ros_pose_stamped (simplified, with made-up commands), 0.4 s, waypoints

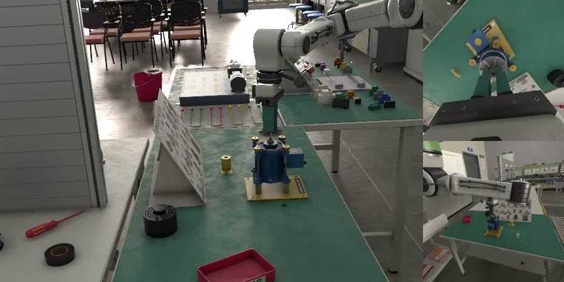R 675 -126 932, 0 0 -100, 44 90 0, 17. Base. Camera 839 1113 1369, 0 -93 -36, -100 2 -5
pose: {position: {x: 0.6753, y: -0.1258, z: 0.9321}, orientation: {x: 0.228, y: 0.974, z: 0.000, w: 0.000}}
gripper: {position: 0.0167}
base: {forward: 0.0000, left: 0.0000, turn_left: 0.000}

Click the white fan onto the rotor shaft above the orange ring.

pose: {position: {x: 0.6762, y: -0.1261, z: 0.9140}, orientation: {x: 0.229, y: 0.974, z: -0.001, w: 0.005}}
gripper: {position: 0.0000}
base: {forward: 0.0000, left: -0.0003, turn_left: 0.000}
